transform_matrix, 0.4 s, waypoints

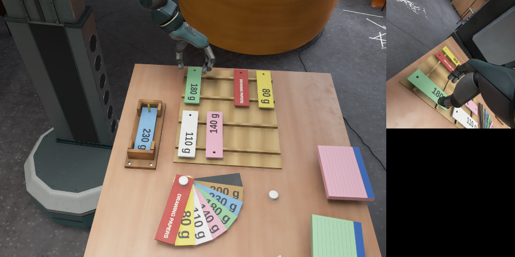R 105 527 915, 13 -2 -99, -7 100 -3, 53, tips 15 13 125, 21 81 126, 4 81 126. Base. Camera 902 640 1583, -64 -9 -76, -15 99 1
matrix: -0.990 -0.071 0.126 0.105 -0.074 0.997 -0.016 0.527 -0.124 -0.025 -0.992 0.915; gripper: 0.053; thumb: 0.015 0.013 0.125; index: 0.021 0.081 0.126; middle: 0.004 0.081 0.126
base: 0.000 0.000 0.000

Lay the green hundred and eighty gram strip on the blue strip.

matrix: -0.989 -0.080 0.127 0.101 -0.083 0.996 -0.015 0.528 -0.125 -0.026 -0.992 0.845; thumb: 0.015 0.012 0.125; index: 0.021 0.080 0.126
base: 0.000 0.000 -0.001
